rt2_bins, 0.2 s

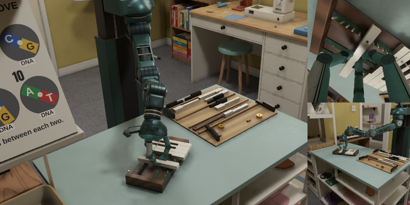R 645 -365 52, 13 -1 -99, -48 87 -7, 18, tips 0 -22 153, 13 8 152, -12 7 152. Base. Camera 1479 -984 836, -71 53 -47, 62 78 -6

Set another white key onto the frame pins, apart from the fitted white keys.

0 128 128 125 128 128 128 250 128 128 128 128 128 128 128 128 128 128 128 128
